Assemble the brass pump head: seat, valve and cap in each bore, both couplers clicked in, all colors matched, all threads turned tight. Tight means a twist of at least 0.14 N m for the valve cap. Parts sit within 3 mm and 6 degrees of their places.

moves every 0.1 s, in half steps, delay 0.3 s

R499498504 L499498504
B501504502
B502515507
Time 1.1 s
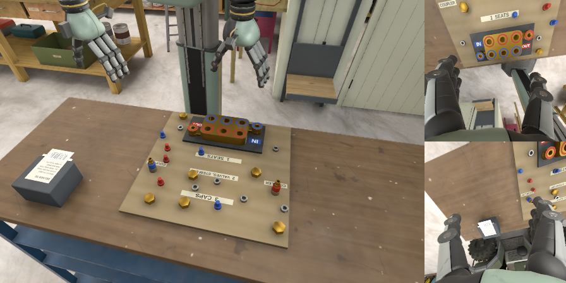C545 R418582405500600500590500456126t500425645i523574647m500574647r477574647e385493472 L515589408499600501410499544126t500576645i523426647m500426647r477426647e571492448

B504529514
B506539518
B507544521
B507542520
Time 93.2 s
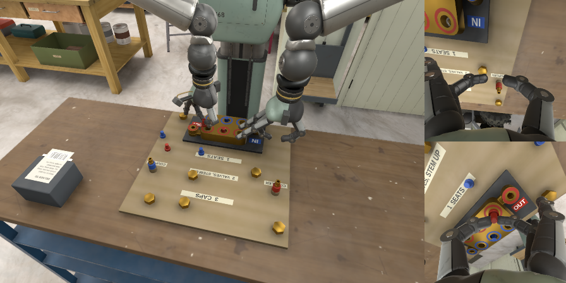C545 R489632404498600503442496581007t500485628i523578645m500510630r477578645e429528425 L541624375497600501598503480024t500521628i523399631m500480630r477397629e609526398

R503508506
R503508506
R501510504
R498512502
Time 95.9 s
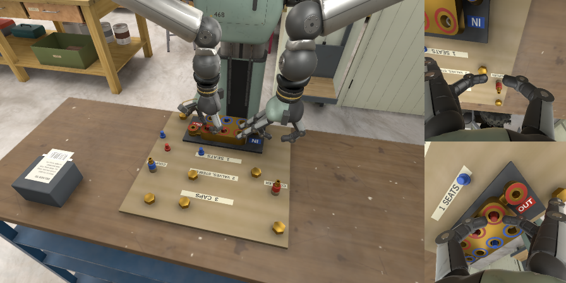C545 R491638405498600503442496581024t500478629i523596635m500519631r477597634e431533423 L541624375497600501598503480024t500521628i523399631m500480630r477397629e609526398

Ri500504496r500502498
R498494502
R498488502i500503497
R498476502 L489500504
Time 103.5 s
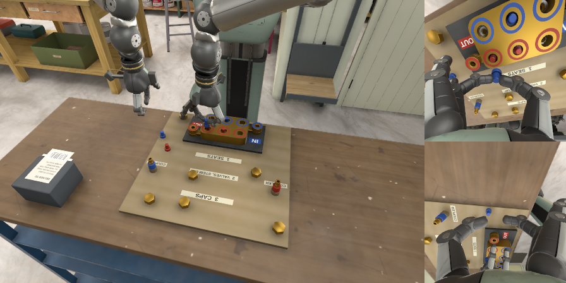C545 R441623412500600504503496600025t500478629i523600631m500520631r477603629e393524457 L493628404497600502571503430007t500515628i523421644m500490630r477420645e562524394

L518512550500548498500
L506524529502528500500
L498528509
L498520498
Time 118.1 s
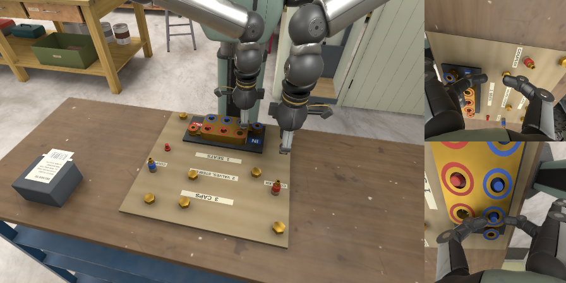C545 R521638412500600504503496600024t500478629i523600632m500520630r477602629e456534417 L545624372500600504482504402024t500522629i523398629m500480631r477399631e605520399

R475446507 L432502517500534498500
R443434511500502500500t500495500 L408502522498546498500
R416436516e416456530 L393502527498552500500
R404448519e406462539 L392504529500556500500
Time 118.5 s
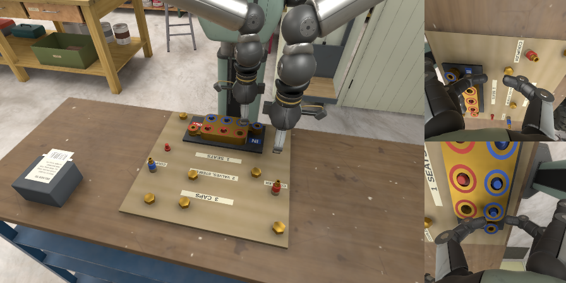C545 R519630412500600503503497600034t500474629i523602629m500525630r477601630e452529418 L537624374501600504468504405024t500522629i523398629m500480631r477399631e598519397

R398462520502502500500e402474543 L391506527500556500500
R394472521e400482550 L391506525500558500500
R392478521 L393508527500558502500
R392482521500502502500 L393508527498556502500
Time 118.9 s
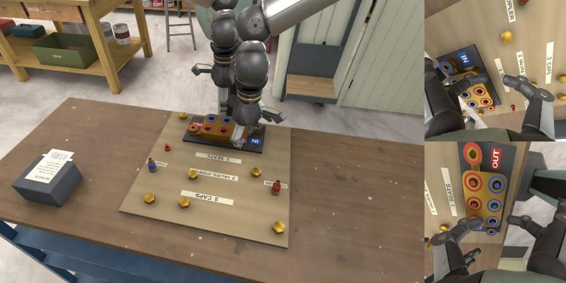C545 R499619416501600504505496600038t500471629i523603629m500527630r477601630e432521427 L514626379503600503433504426024t500522629i523398629m500480631r477399631e577519395

R392486521e414486572 L393508527498556500500e392504523
R392492521502502502500e422480580 L393512527500556500500e390508530
R394494521e424494580 L397514526500556502500e395516535
R392498519500502502500e424512582 L397518524498556502500e401530534
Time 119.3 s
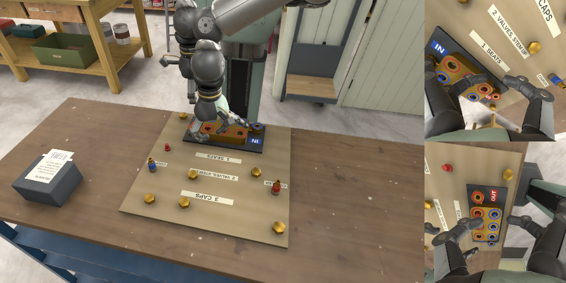C545 R475615420501600504506496600038t500471629i523603629m500527630r477601630e411518441 L491628384504600501408504462024t500522629i523398629m500480631r477399631e553519398

R392502519500502502500e428522583 L405524523498552502500e412550527
R394506519500502502500e436528582 L418532520500544500500e425562525
R402512519500502502500e445532576 L441534513500532500500e445560519
R414518517500502502500 L471534508498518502500e471550506
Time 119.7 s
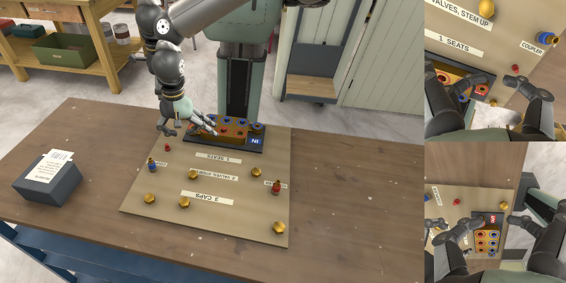C545 R451615424501600505507495600038t500471629i523603629m500527630r477601630e394519460 L468632389504600500400504502024t500522629i523398629m500480631r477399631e532525405

R439524512500502502500 L494526503e487536498
R469528506 Le497520496
R489524504 L506500501500500500500
L504498501
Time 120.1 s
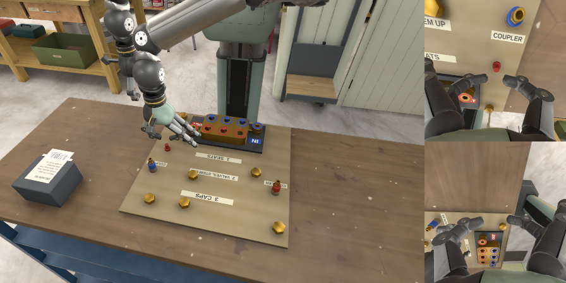C545 R432620427502600505509495599038t500471629i523603629m500527630r477601630e384526474 L459639391504600500402504518024t500522629i523398629m500480631r477399631e524536407

hold
hold
hold
hold
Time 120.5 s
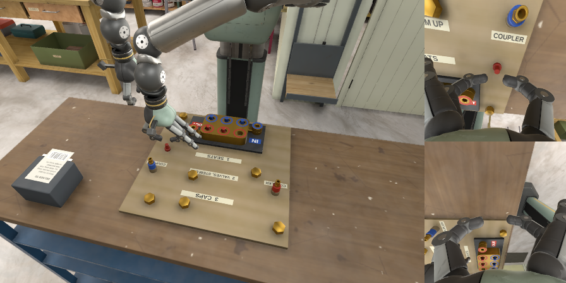C545 R430623428501600505509495599038t500471629i523603629m500527630r477601630e383528475 L459640391504600500402504518024t500522629i523398629m500480631r477399631e524536407

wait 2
R506498501 L504498501
hold
R506498501 L504498501
hold
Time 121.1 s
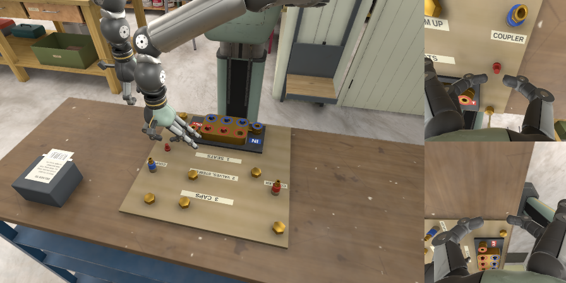C545 R431623428501600505509495599038t500471629i523603629m500527630r477601630e383528474 L459640391504600500402504518024t500522629i523398629m500480631r477399631e524536407

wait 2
Rt500497504i500498502m500503504r500499500
Rt500486513i500490508m500515512r500492506
Rt500469518i500480514m500532517r500484511
Rt500461513i500475515m500541512r500479512
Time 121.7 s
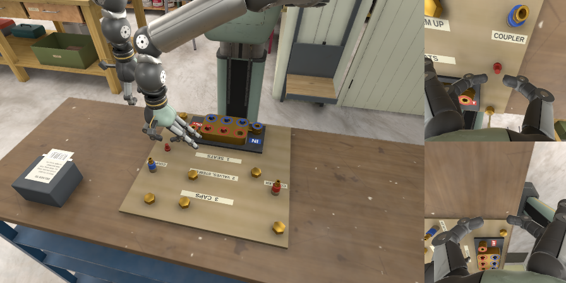C545 R431623428501600505509495599038t500471629i523603629m500527630r477601631e383528474 L459640391504600500402504518024t500522629i523398629m500480631r477399631e524536407

Rt500466505i500480511m500528505r500484508
Rt500478499m500514500r500492503
Rm500507499r500499499
Rr500503497
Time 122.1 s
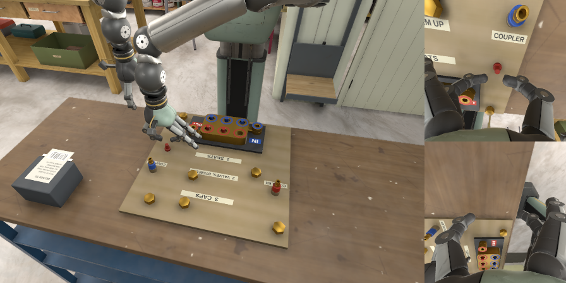C545 R431623428501600505509495599106t500440647i523582643m500563648r477579646e383528474 L459640391504600500402504518024t500522629i523398629m500480631r477399631e524536407

Rt500500499i500498501m500500499r500502497
Rt500501500m500499500r500502497 L502508502
Rt500504502i500497501m500498501r500500499 L503522504
Rt500502500i500498500m500499500r500500499 L503530504e495532497
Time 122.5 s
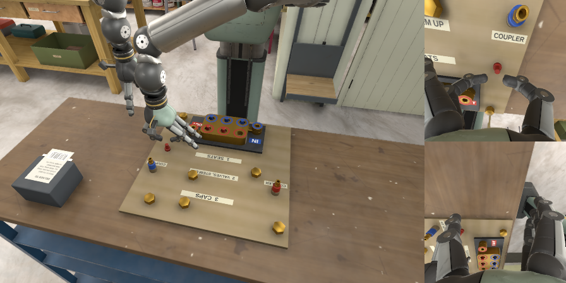C545 R431623428501600505509495599126t500424645i523575646m500574647r477572649e383528474 L459640391504600500402504518024t500522629i523398629m500480631r477399631e524536407

Rt500504500i500496500m500496500r500496500 L503528504e499534494
Rt500503499i500497499 L503518504e496524499
R502498502t500503499i500497499m500496499r500496499 L502510502e496516501
Rt500503499i500497499r500497499
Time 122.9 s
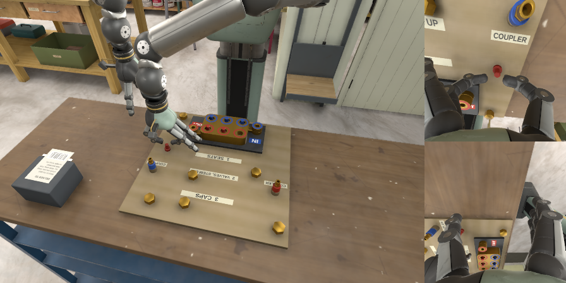C545 R431623428501600505509495599126t500427646i523572647m500571647r477572647e383528474 L459645391504600500402504518024t500522629i523398629m500480631r477399631e524542406

Rt500501501i500499500m500499500r500500499 L502500502
Rt500499500r500500499
Rt500501500i500499500m500499500r500499500
Rt500503501i500497501m500497501r500497501
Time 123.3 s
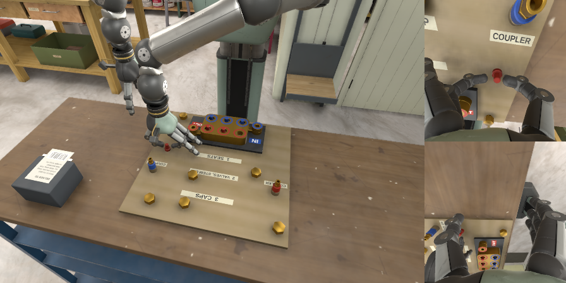C545 R431623428501600505509495599117t500431645i523567647m500566646r477566647e383528474 L459647391504600500402504518024t500522629i523398629m500480631r477399631e524543406

Rt500500499i500500499m500499500r500499501
Rt500500499i500500499m500501500r500501500
Ri500500499r500501500
Rm500501500 Lm500501500r500498498
Lt500496500m500504500
Ri500500501 Lt500495500m500505500
Lm500505500r500498498
Lt500496500m500505500
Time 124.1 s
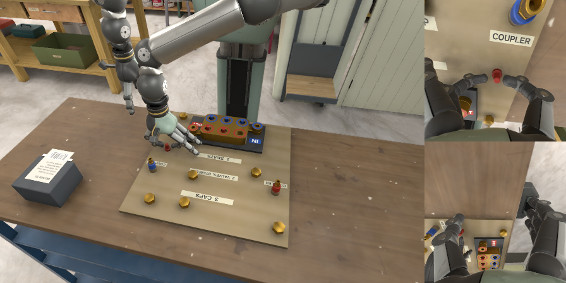C545 R431623428501600505509495599117t500432645i523566646m500566647r477566647e383528474 L459647391504600500402504518023t500521629i523398629m500481631r477399631e524543406

Lm500505500
Lt500497500m500505500
Lt500497500m500505500
Lt500501500m500501500
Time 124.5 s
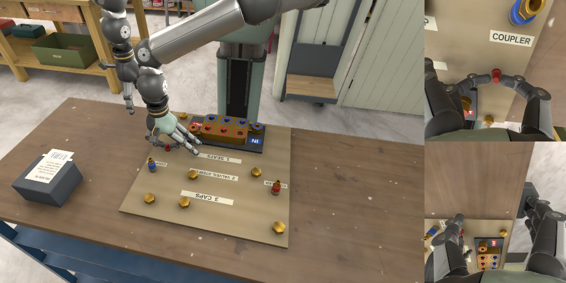C545 R431623428501600505509495599117t500432645i523566647m500566647r477566647e383528474 L459647391504600500402504518012t500517629i523398629m500487631r477400631e524543406

Lt500499499i500501501m500503498r500498498
Lt500497497i500505504m500506496r500501501
Lt500495497i500506505m500507495r500505504
Rt500501501 Li500506505r500507505
Rt500503501i500497500m500497500r500497500 Lt500495498i500506505m500507497r500507505
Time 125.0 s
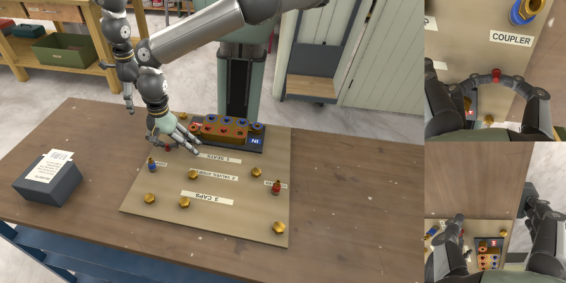C545 R431623428501600505509495599117t500432645i523566647m500566647r477566647e383528474 L459647391504600500402504518009t500516629i523398630m500489631r477400632e524543406

Rt500504501i500499500m500499500r500499500 Li500506505r500507505
Rt500500499i500501500m500501500 Li500507505r500507504
Rt500501500i500499500m500499500r500499500 Li500507504r500507504
Rt500502500 Li500506504m500508496r500506503
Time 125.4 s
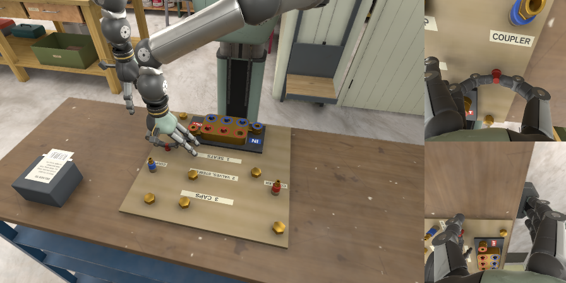C545 R431623428501600505509495599114t500433645i523565647m500565647r477565647e383528474 L459647391504600500402504518007t500515628i523405635m500490630r477408637e524543406

Rt500499500i500501500m500501500r500501500 Li500506504r500506503
Rt500499500i500501500m500501500r500501500 Li500507504r500506503
Rt500503501i500499500m500499500r500498500 Li500503502r500506503
Rt500502500i500499500m500498500r500498500 L505484503
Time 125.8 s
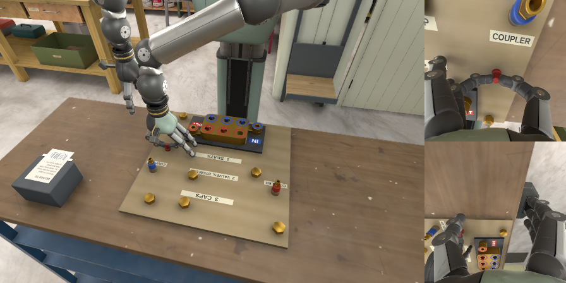C545 R431623428501600505509495599112t500435645i523564647m500564647r477564647e383528474 L459647391504600500402504518007t500515628i523412640m500490630r477415642e524543406

Rt500504500i500496500m500496500r500496500 L507464503i500501500
Rt500504500i500496500m500496500r500496500 L523442502500506500500i500500499
Rm500496500r500496500 L545428503500512500500
Ri500496500m500496500r500496500 L568432505500516500500i500502501
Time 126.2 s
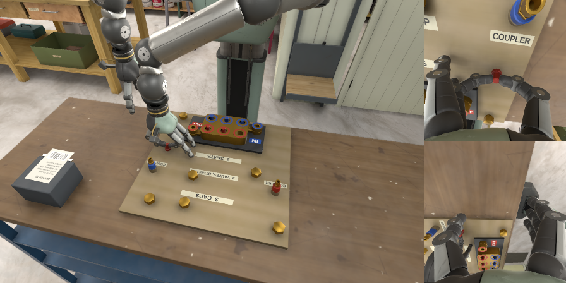C545 R431623427501600505509495599110t500436645i523564647m500564647r477563647e383528474 L459645392504600500402504518007t500515628i523416643m500490630r477421645e525541406

Rt500502500i500496500m500496500r500496500 L587444506500520500500i500505502
Rm500496500r500496500 L597458508500524500500
Rt500503500i500496500m500496500r500496500 L600468509500526500500
Rt500506500i500496500m500496500r500495500 L602478509500526500500
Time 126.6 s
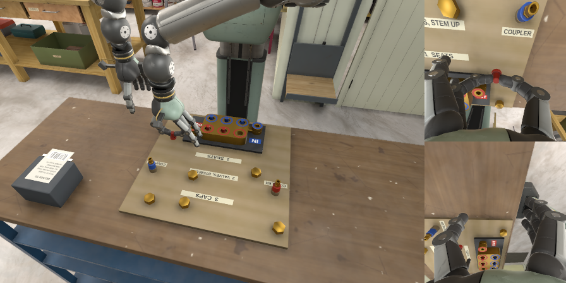C545 R431623428501600505509495599102t500439645i523559647m500559647r477558647e383528474 L470631392504600499404504527007t500515628i523418643m500490630r477422645e539529400

Rt500509500i500496500m500496500r500495500 L603486508502526500500
Rt500509500i500496500m500495500r500495500 L603494508502524500500
Rt500508500i500495500m500495500r500495500 L604500508500524498500
Rt500507500m500495500r500495500 L593510508500524498500e573490498
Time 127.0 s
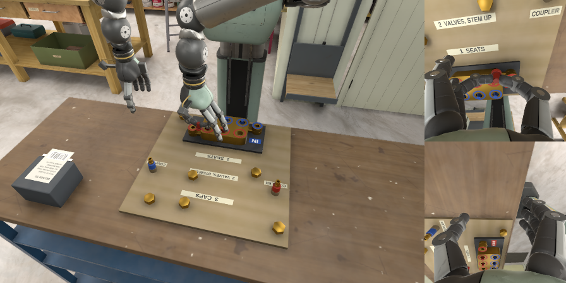C545 R431623428501600505509495599094t500443646i523555647m500554647r477553647e383528474 L492625393503600498411503545007t500515628i523422645m500490630r477422645e561521395

Ri500495500m500495500r500495500 L577522509500520500500e557498499
Rt500506500i500496500m500495500r500495500 L551530511500512500500e534512495
Rt500504499i500496500m500495500r500495500 L524530510
Rt500500499i500496500m500495500r500496500 L507522507
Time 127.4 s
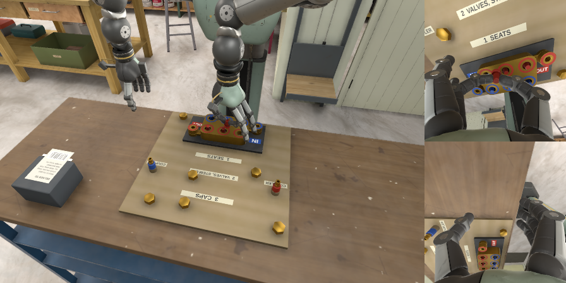C545 R431623428501600505509495599080t500452646i523550647m500549647r477548647e383528474 L512627395503600498421503561007t500515628i523422645m500490630r477422645e578519395

Rt500500499i500495500 L503510504
Rt500501500
Rt500501500i500500499
Rt500505500i500499500m500497500r500497500
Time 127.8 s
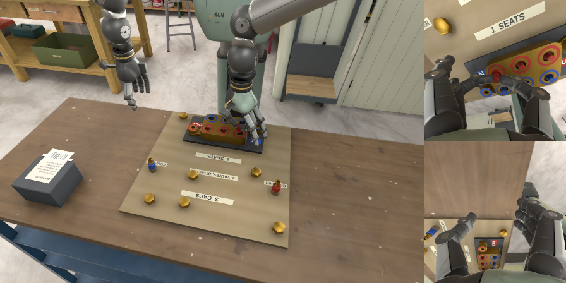C545 R431623427501600505509495599071t500455645i523545647m500543647r477543647e383528474 L517632396503600498423503563007t500515628i523422645m500490630r477422645e579522393

Rt500502500i500499500m500499500r500499500
Rt500501500m500501500r500501500
Rm500501500r500501500
hold
hold
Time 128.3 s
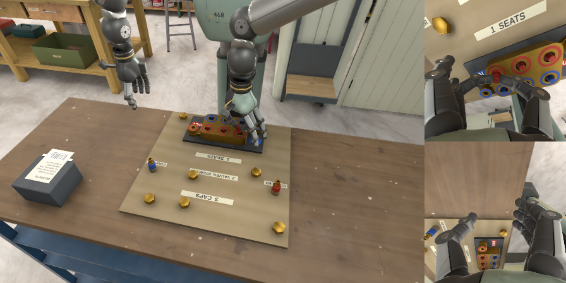C545 R431623428501600505509495599067t500457645i523542647m500542647r477542647e383528474 L517632396503600498423504563007t500515628i523422645m500490630r477422645e579522393

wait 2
R525502503500502500500t500502500i500498500m500498500r500498500 L505506507
R550508505500504500500t500506500i500494500m500494500r500494500 L509512513
R576516506500504500500t500509500i500491500m500491500r500491500 L511514512
R595522506500506500500t500512500i500489500m500489500r500489500e543488418 L510512508
R604524508500506500500t500501500i500499500m500499500r500499500e555490408 L507510505
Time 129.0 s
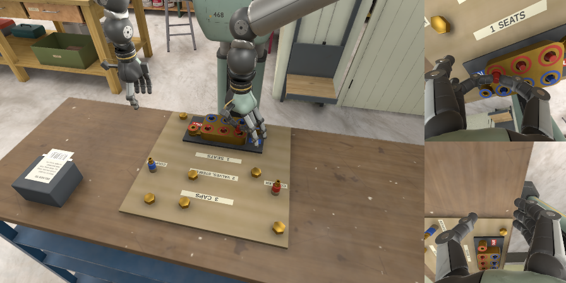C545 R436624428501600505510495599064t500458645i523540647m500540647r477540647e385528470 L518634397503600498423504563007t500515628i523422645m500490630r477422645e579523393

R603526508500506500500t500505500i500498500m500498500r500498500e561500407 L505508505
R593530508500506498500t500501500i500498500m500498500r500498500e561510417 L503510506
R577532508500506498500t500505500i500495500m500495500r500495500 L500512502
R548532507t500505500i500495500m500495500r500495500 L500512500
